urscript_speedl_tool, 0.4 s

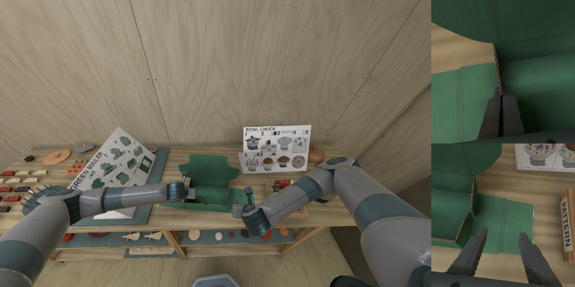R 137 692 324, 5 81 59, 100 0 -8, 55. L -148 753 412, 4 89 45, 100 0 -8, 3. Base. Camera 772, 0 67 74, 100 0 0

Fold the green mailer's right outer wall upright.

speedl(in_tool([-0.139, 0.028, 0.043, 0.01, 0.51, 0.00]), a=5) # right
rq_move(146) # right
speedl(in_tool([0.001, -0.002, -0.002, -0.24, 0.00, -0.11]), a=5) # left
rq_move(255) # left
set_base([0.000, 0.000, 0.000])
